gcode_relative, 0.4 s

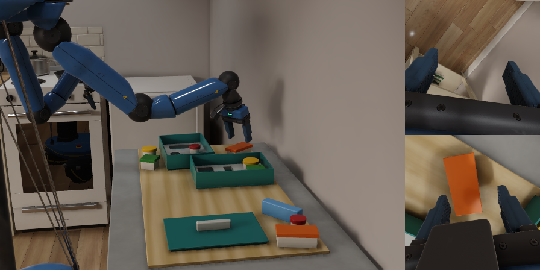R 672 -432 92, 29 4 -96, 16 -99 0, 70. L 496 299 126, 35 7 -93, 93 4 35, 94. Base. Camera -540 -1752 627, 59 75 -28, 79 -62 -1

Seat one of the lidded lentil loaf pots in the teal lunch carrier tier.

T1 G91 G1 X4.1 Y7.4 Z-10.7 A-0.1 B0.1 C-0.4 S70.4
